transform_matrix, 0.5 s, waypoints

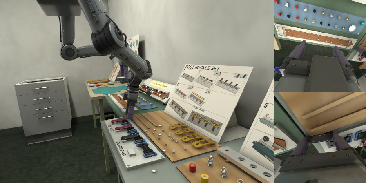R 264 -61 823, -23 0 -97, -18 -98 4, 85. L 351 303 1002, 0 0 -100, 0 -100 0, 94. Base. Camera 28 -943 1130, 31 93 -20, 94 -33 -7
right matrix: 0.956 -0.183 -0.231 0.264 -0.187 -0.982 0.002 -0.061 -0.227 0.041 -0.973 0.823; gripper: 0.085
left matrix: 1.000 0.000 0.000 0.351 0.000 -1.000 0.000 0.303 0.000 0.000 -1.000 1.002; gripper: 0.094
base: 0.000 0.000 0.000

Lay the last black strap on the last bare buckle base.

right matrix: 0.956 -0.182 -0.231 0.264 -0.186 -0.983 0.003 -0.061 -0.227 0.040 -0.973 0.823; gripper: 0.065
left matrix: 1.000 0.000 0.000 0.350 0.000 -1.000 0.000 0.303 0.000 0.000 -1.000 1.002
